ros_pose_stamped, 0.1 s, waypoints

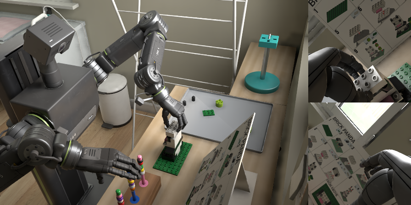R 471 -281 286, 31 14 -94, 85 40 34, 81, tips 13 -10 103, 18 89 104, 3 90 105, -11 90 102, -24 88 86. L 475 66 138, -1 -3 -100, -100 6 0, 26, tips 13 -19 104, 20 -57 105, 5 -57 105, -9 -36 47, -18 -35 42. Base. Camera 771 -652 854, -36 70 -61, 91 40 -8
right_pose: {position: {x: 0.4705, y: -0.2809, z: 0.2856}, orientation: {x: 0.530, y: 0.830, z: 0.146, w: 0.093}}
right_gripper: {position: 0.0806}
right_thumb: {thumb_x: 0.0125, thumb_y: -0.0104, thumb_z: 0.1033}
right_index: {index_x: 0.0177, index_y: 0.0890, index_z: 0.1043}
right_middle: {middle_x: 0.0033, middle_y: 0.0896, middle_z: 0.1053}
right_ring: {ring_x: -0.0105, ring_y: 0.0899, ring_z: 0.1022}
right_little: {little_x: -0.0237, little_y: 0.0878, little_z: 0.0858}
left_pose: {position: {x: 0.4746, y: 0.0656, z: 0.1377}, orientation: {x: 0.685, y: -0.729, z: 0.008, w: 0.012}}
left_gripper: {position: 0.0263}
left_thumb: {thumb_x: 0.0128, thumb_y: -0.0185, thumb_z: 0.1044}
left_index: {index_x: 0.0200, index_y: -0.0575, index_z: 0.1052}
left_middle: {middle_x: 0.0048, middle_y: -0.0574, middle_z: 0.1053}
left_ring: {ring_x: -0.0086, ring_y: -0.0358, ring_z: 0.0471}
left_little: {little_x: -0.0182, little_y: -0.0349, little_z: 0.0425}
base: {forward: 0.0000, left: 0.0000, turn_left: 0.000}

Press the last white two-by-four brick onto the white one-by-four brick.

right_pose: {position: {x: 0.4706, y: -0.2813, z: 0.2855}, orientation: {x: 0.534, y: 0.828, z: 0.143, w: 0.092}}
left_pose: {position: {x: 0.4744, y: 0.0666, z: 0.1375}, orientation: {x: 0.680, y: -0.733, z: 0.008, w: 0.009}}
left_gripper: {position: 0.0121}
left_thumb: {thumb_x: 0.0149, thumb_y: -0.0391, thumb_z: 0.0986}
left_index: {index_x: 0.0189, index_y: -0.0479, index_z: 0.1028}
left_middle: {middle_x: 0.0044, middle_y: -0.0468, middle_z: 0.1011}
left_ring: {ring_x: -0.0087, ring_y: -0.0364, ring_z: 0.0471}
left_little: {little_x: -0.0178, little_y: -0.0344, little_z: 0.0427}
base: {forward: 0.0008, left: -0.0004, turn_left: 0.000}
